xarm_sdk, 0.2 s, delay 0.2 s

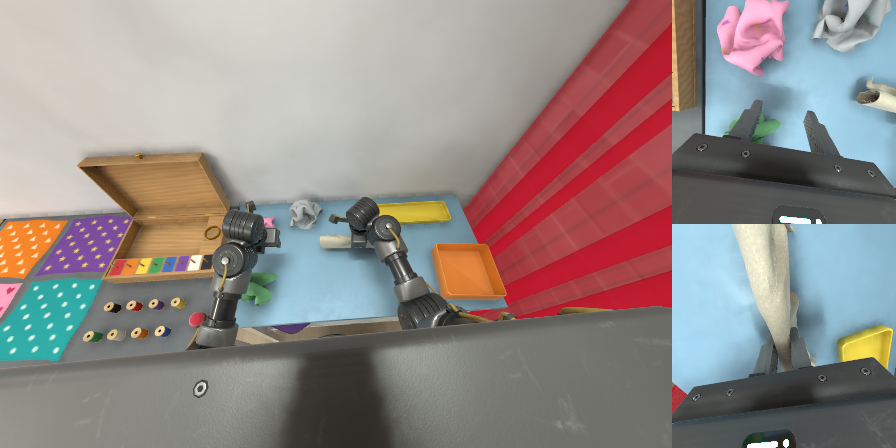R 508 -112 67, 12 0 -99, 99 -11 12, 17. L 479 187 140, 28 0 -96, -8 -100 -2, 59. Base. Head -5 57. Camera 120 -6 788, 54 -5 -84, -9 -100 0
right.set_servo_cartesian([507.6, -111.9, 66.5, 172.9, -0.9, 83.8])
right.set_gripper_position(132)
left.set_servo_cartesian([479.1, 186.7, 140.0, -178.7, -16.1, -4.7])
left.set_gripper_position(458)
base.move(0.0, 0.0, 0.0)
head.move(-4.9, 57.0)

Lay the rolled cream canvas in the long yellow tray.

right.set_servo_cartesian([521.9, -148.7, 78.8, 172.0, -0.5, 84.7])
right.set_gripper_position(95)
left.set_servo_cartesian([479.2, 186.5, 140.3, -178.7, -16.1, -4.7])
head.move(-4.8, 57.0)
